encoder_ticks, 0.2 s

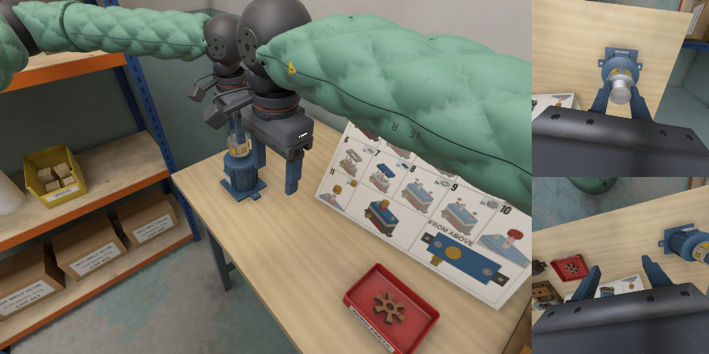R joints 95 10 -84 111 -83 94 -85, 550 199 229, 0 0 -100, -12 99 0, 73. L joints 113 78 -110 127 95 -89 47, 580 418 174, 0 0 -100, 2 100 0, 33. Torso joints 619. Camera 378 -70 520, 36 63 -68, 86 -51 -2
3131,2161,1088,3313,1100,3120,1077,73,3330,2931,796,3493,3125,1038,2587,33,619

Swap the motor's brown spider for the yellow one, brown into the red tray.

3132,2163,1090,3317,1101,3120,1079,73,3331,2933,802,3496,3129,1036,2590,0,619
